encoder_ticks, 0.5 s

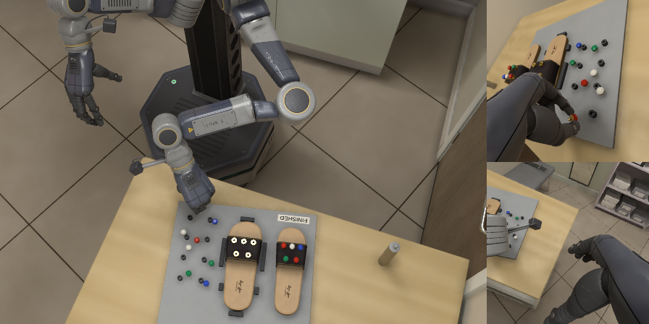R joints -76 82 57 107 -59 -102 -14, 436 38 287, -11 32 -94, 99 10 -8, 96, tips 15 -12 123, 21 106 124, 4 106 125, -13 107 122, -28 104 102. L joints 47 70 -94 95 34 -97 103, 519 282 61, 0 1 -100, -56 -83 0, 2, tips 16 -35 125, 16 -59 126, 7 -45 65, -10 -41 58, -22 -41 52. Torso joints 500. Camera 895 626 1382, -37 -19 -91, -42 91 -2
1182,2982,2698,3261,1377,893,1885,96,15,-12,123,21,106,124,4,106,125,-13,107,122,-28,104,102,2585,2848,979,3128,2432,940,3217,2,16,-35,125,16,-59,126,7,-45,65,-10,-41,58,-22,-41,52,500

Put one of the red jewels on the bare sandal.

1183,2982,2699,3260,1377,893,1885,96,15,-12,123,21,106,124,4,106,125,-13,107,122,-28,104,102,2784,2769,920,3273,2288,1123,3311,0,17,-42,123,17,-51,124,7,-45,65,-11,-42,58,-21,-41,52,500
